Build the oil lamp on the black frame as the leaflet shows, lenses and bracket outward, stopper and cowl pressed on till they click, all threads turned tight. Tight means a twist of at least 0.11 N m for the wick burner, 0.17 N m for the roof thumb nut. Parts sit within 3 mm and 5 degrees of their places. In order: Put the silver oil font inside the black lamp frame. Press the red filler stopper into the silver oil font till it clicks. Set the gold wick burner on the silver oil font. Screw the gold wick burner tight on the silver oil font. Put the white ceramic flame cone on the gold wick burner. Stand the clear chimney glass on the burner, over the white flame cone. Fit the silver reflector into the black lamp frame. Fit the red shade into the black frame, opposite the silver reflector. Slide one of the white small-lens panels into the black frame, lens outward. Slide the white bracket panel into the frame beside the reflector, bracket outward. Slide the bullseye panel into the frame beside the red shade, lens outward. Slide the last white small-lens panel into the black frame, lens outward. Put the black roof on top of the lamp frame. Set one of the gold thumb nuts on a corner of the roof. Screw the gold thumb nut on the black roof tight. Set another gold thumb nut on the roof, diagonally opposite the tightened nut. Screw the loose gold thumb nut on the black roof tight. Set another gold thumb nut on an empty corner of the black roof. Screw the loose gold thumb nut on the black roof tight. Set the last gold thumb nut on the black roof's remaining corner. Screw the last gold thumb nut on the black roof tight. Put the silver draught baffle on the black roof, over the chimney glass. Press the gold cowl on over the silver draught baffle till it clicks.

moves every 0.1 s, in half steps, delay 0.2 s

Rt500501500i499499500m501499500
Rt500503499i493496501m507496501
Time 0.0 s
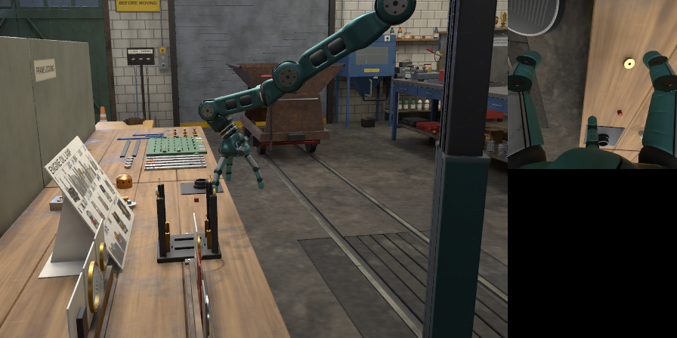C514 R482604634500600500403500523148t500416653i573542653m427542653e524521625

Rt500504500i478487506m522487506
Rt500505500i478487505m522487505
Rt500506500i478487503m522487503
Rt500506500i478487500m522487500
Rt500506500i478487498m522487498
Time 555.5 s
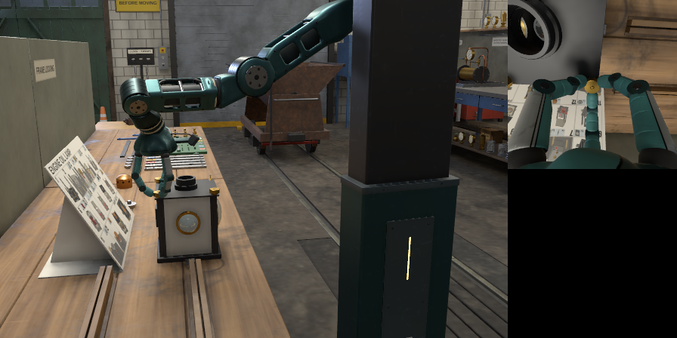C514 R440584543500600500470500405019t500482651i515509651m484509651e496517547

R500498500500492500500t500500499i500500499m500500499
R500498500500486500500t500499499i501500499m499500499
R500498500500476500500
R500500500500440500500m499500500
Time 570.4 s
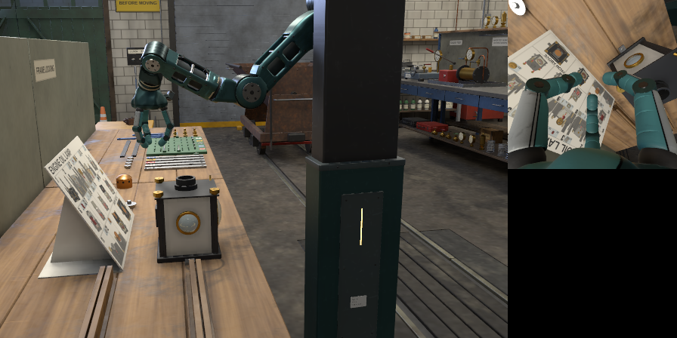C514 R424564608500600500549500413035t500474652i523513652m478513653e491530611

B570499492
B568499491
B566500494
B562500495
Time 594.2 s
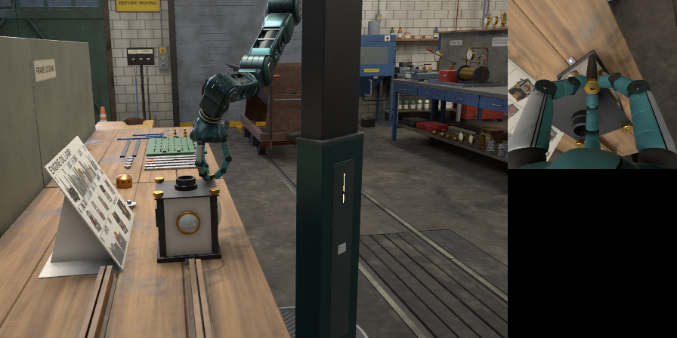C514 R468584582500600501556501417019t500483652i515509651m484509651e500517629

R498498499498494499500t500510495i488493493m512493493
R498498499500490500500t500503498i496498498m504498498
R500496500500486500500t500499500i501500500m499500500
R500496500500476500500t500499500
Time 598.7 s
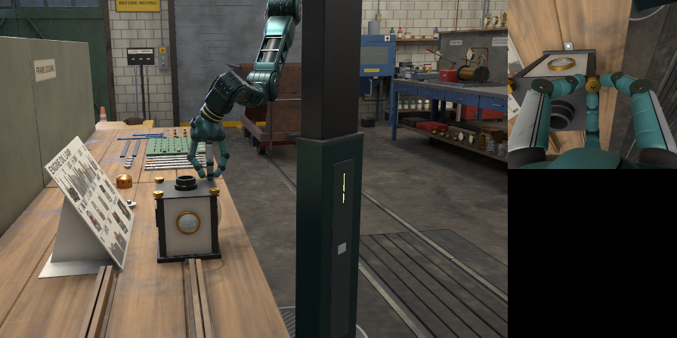C514 R467583582501600500599499483025t500479652i518511651m482510652e506534642

R499500502498384499500t500498500i501501501m498501500
R499502502498392499500
R498500499497432501500
Rt500499501i501501501m499501501
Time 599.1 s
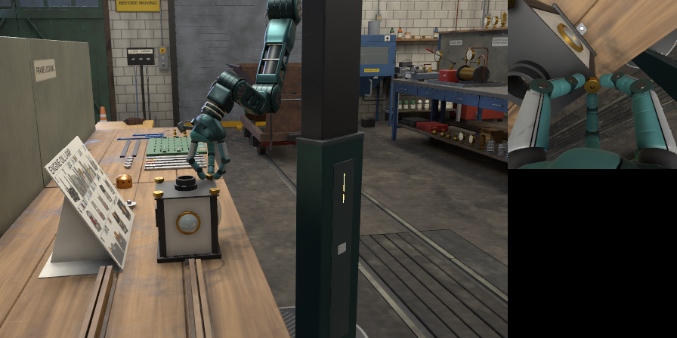C514 R467583582500600501575499566027t500478652i519511651m481511652e506542653

hold
hold
R501502503501504498500t500502500i498499500m502499500
R501502503501508498500t500505500i496498500m505497500
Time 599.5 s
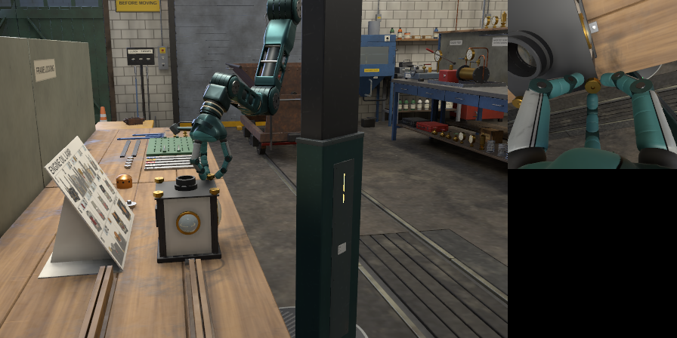C514 R467583582500600500561500579030t500477653i520511652m480512653e505542654

R499500502500514500500
R500500500500524500500t500504499i496498499m505497498
R500500500500560500500t500508496i491495495m511494494
R500500500500596500500t500507496
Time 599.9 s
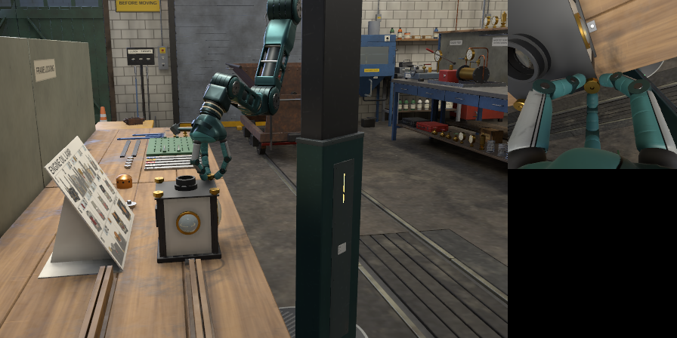C514 R467583582500600500567500574023t500480653i517510652m482510653e506542653

R500500500502612501500t500508496i491495495m511494494
R501498498502616501500t500510496i489494495m513492493
R499498497502618501500t500511495i487493494m515491492
R498498499500618500500t500513494i486492492m517490491
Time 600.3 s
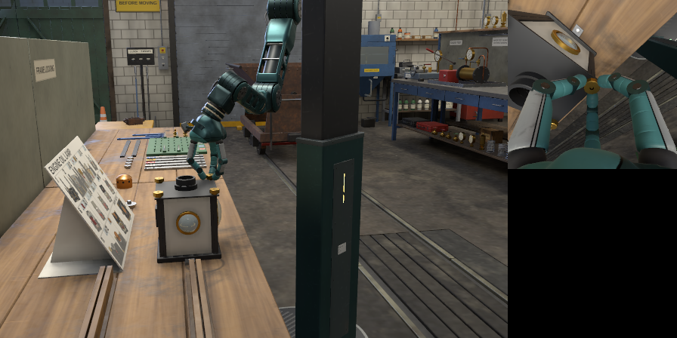C514 R468584582501600500599499512020t500481652i515509651m484509652e506536644

R498498499500616500500i484491491m517490490
R498498499502608501500
R498498499502568501500
R497496501500524500500
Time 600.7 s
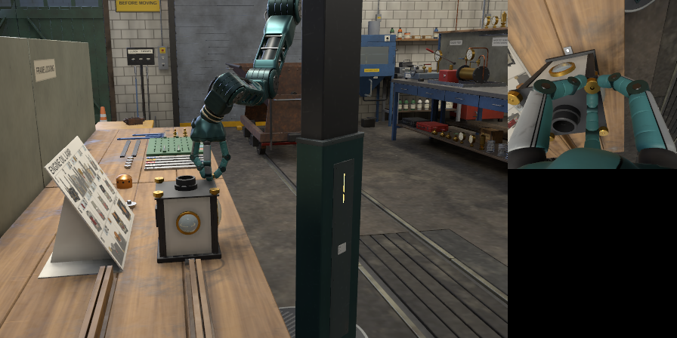C514 R468584582500600500572500431019t500482652i515509651m484509652e501521631

hold
hold
R497498501501496498500t500509495i488493493m513493493
R498498499501492498500t500503499i496498498m505497498
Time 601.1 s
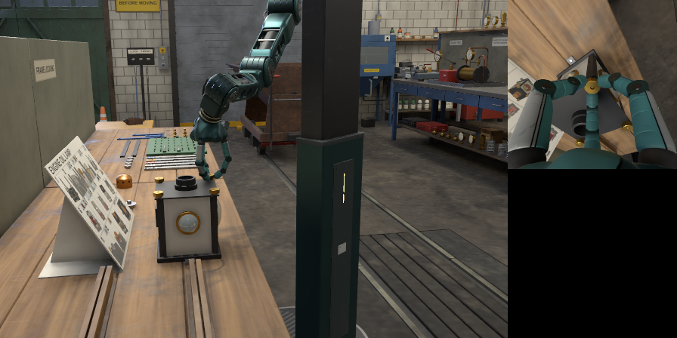C514 R468584582500600500557501418019t500482652i515509651m484509652e500518629

R498498499498486499500t500499500i501500500m499500500
R499498502498474499500t500499500
R500498500498438499500t500498500i501500500m498501500
R500500500498402499500t500498500i501500500
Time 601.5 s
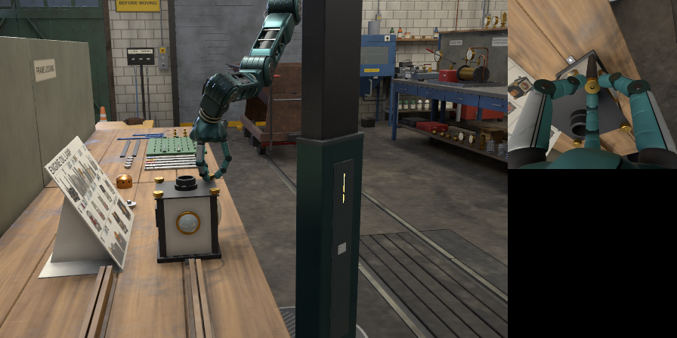C514 R467583582500600501566500424023t500481652i518510652m483510652e501520630

R502502501498386499500
R502502501500384500500i500500499
R501500503500384500500
R499500502498382499500t500499500i501501500m498501500
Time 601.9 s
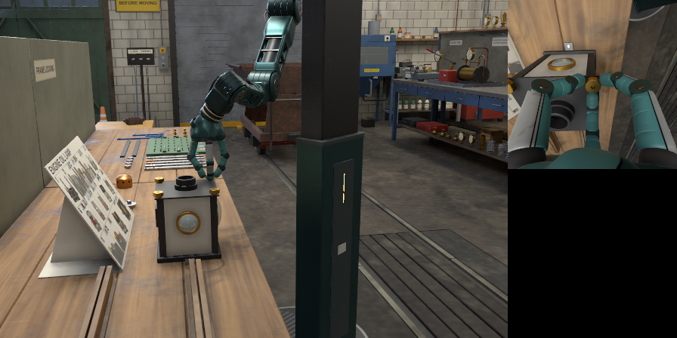C514 R468583582501600500599499484025t500479652i518511652m482510652e506534642

R499500502498382499500t500498500i502501501
R499500502497392501500
R497500501497434501500
R500500500498476499500i501501500
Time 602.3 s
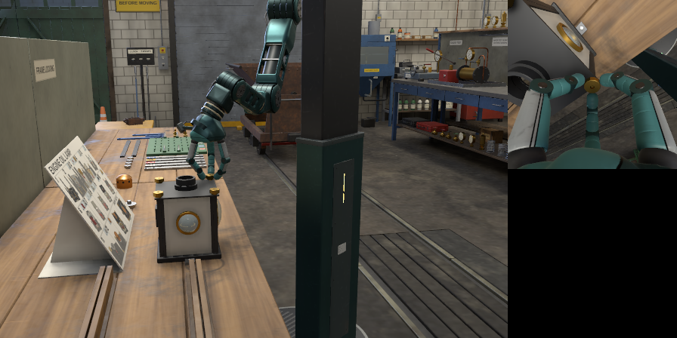C514 R467583582500600501575499566028t500477652i519511652m480511652e506542653

hold
R500502500
R499502502500502500500t500502500i498499500m502499500
R499500502500504500500t500504500i497498500m504498500
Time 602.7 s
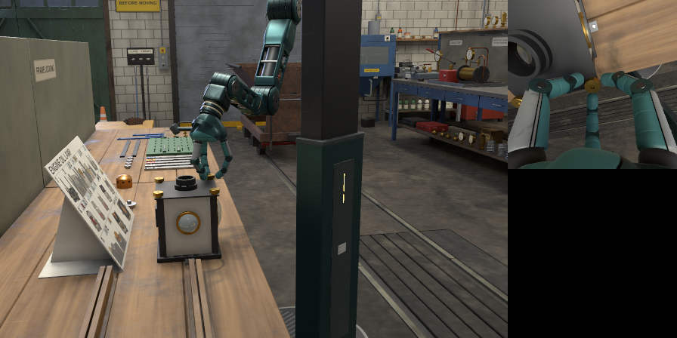C514 R467583582500600500560500580030t500477652i520512652m480512652e505542654

R500500500500508500500
R500500500500514500500t500499500i499500500m501500500
R500500500500524500500t500502499i496498498m505497498
R500500500503560499500t500507497i490494495m510494495
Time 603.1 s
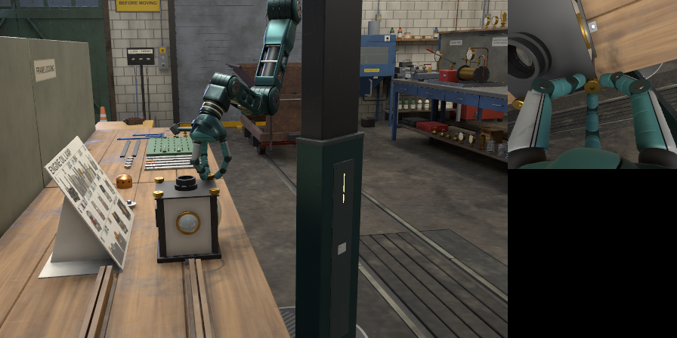C514 R467583582500600500564500577024t500480652i518510652m482510652e505542654

R501500498503596499500t500511495i487492493m515492492
R501500498500614500500t500508496i491495495m512493493
R499500497499618502500t500509496i490494495m513492493
R499498497501618503500t500510496i488493494m515491492
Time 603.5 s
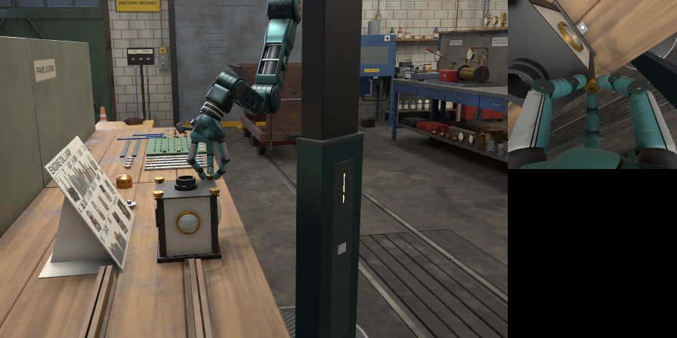C514 R468584582501600501594499533020t500481651i515509650m484510652e507538647

R499498497502618501500t500512494i486492492m516490490
R497500497503618499500t500512495
R496498498503610499500m516491491
R497496501502568501500
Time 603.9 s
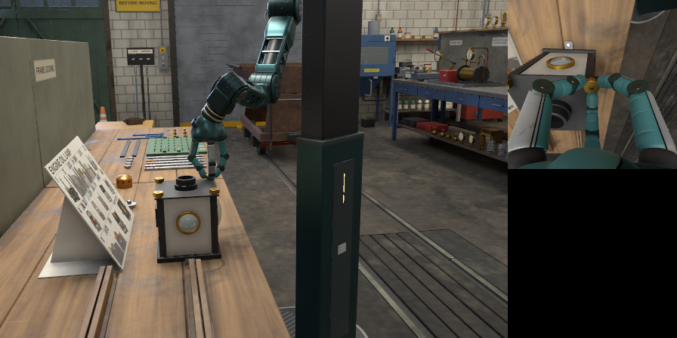C514 R468584582500600500585499447019t500481651i515508650m484509651e503525633

hold
hold
hold
R497498501498496499500t500506497i493496496m508495496
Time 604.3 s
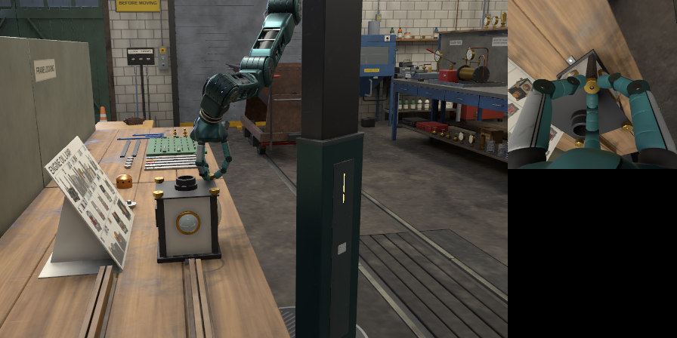C514 R468584582500600501557501418019t500482651i515509650m484509651e500518629

R497498501499492497500t500499500i499500500m501500500
R498498499501486498500i501500500m499500500
R498498499500476500500t500498500i501501500m499500500
R500500500498440499500
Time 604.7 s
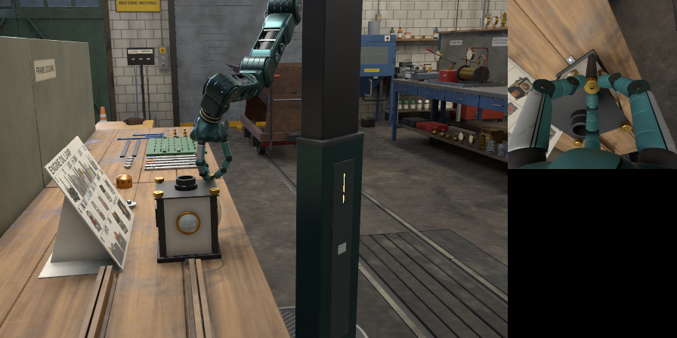C514 R468584582500600501560500420022t500481651i516509651m483510652e501519629

R500502500499402497500
R501502503500386500500
R501500503497384501500i499499499
R501500503498382499500
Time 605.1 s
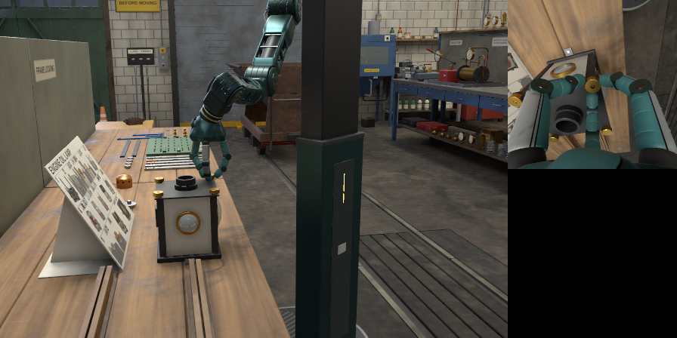C514 R467584582501600501593499462024t500479651i518510651m483510652e505531639

R499500502500382500500
R497500501500382500500
R499500502498392499500
R498500499497434501500m500500499
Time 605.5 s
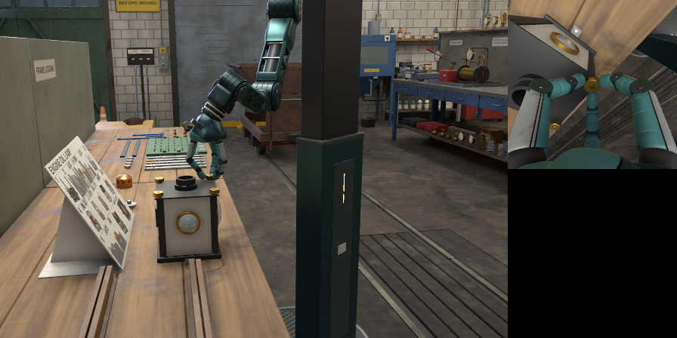C514 R468583582501600501582499558024t500479651i517510651m482510652e506540651

R498500499497476501500
hold
hold
R502502501501504498500t500500501i504502502m500500501
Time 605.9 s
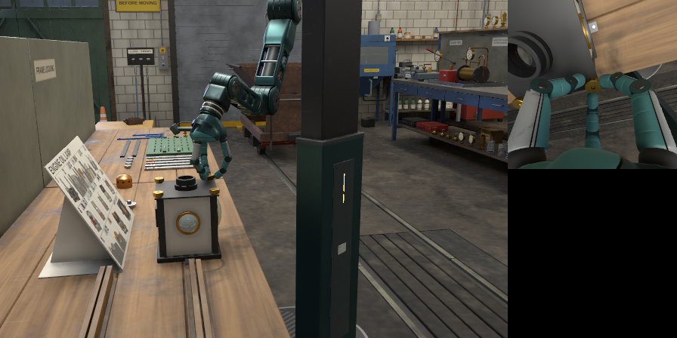C514 R467583582500600500560500580024t500479651i517510651m482510651e505542654

R501502503501510498500t500503501m501499501
R500500500500514500500
R500500500500524500500t500501500i498499500
R502500501503560499500t500505498i491495497m507496497
